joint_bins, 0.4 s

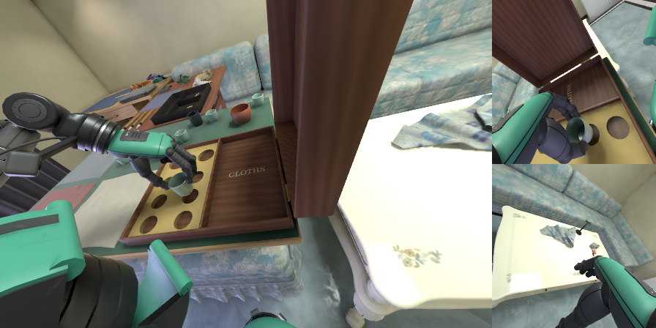R joints 112 65 -33 129 -90 115 -124, 438 -234 983, 0 0 -100, 100 0 0, 96, tips 15 -12 123, 21 106 124, 4 106 125, -13 107 122, -28 104 102. L joints 120 142 -70 139 127 -80 -37, 294 385 839, -1 1 -100, -80 60 2, 40, tips 16 -18 124, 24 -72 125, 6 -74 126, -10 -43 56, -22 -42 51. Torso joints 55. Base. Head 42 25. Camera 250 62 1064, 44 61 -66, 61 -74 -28

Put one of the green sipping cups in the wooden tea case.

128 128 128 128 128 128 128 255 128 128 128 128 128 128 128 128 128 128 128 128 128 128 128 127 134 115 134 120 137 122 67 128 128 128 128 128 128 128 128 128 128 128 128 128 128 128 128 128 128 128 128 128
